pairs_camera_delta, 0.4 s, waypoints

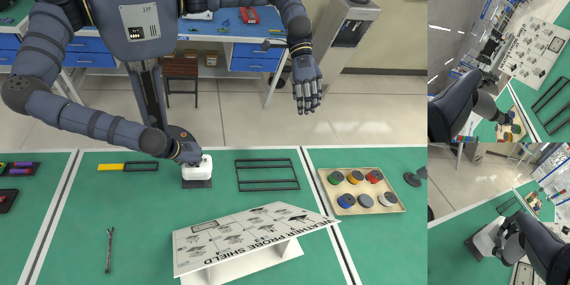R -87 70 721, -8 59 80, 90 -30 31, 0, tips 18 35 106, 19 55 108, 6 43 68, -10 40 61, -21 39 55. L 269 -125 636, 20 81 55, 13 -57 81, 92, tips 15 6 124, 21 -101 125, 4 -100 126, -12 -101 122, -27 -97 106. Camera 763, 8 -59 -80

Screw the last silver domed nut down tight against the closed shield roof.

R: position x=+0 y=+0 z=+0 rotation rx=-0.7 ry=+5.8 rz=+8.0 grip=+1 thumb thumb_x=+2 thumb_y=+15 thumb_z=-8 index index_x=+2 index_y=-15 index_z=-10 middle middle_x=+0 middle_y=+0 middle_z=-3 ring ring_x=+0 ring_y=+1 ring_z=-3 little little_x=+0 little_y=+1 little_z=-3 | L: position x=+0 y=+0 z=+0 grip=-1 thumb thumb_x=+0 thumb_y=+0 thumb_z=+0 index index_x=+0 index_y=+0 index_z=+0 middle middle_x=+0 middle_y=+0 middle_z=+0 ring ring_x=+0 ring_y=+0 ring_z=+0 little little_x=-1 little_y=-3 little_z=-1
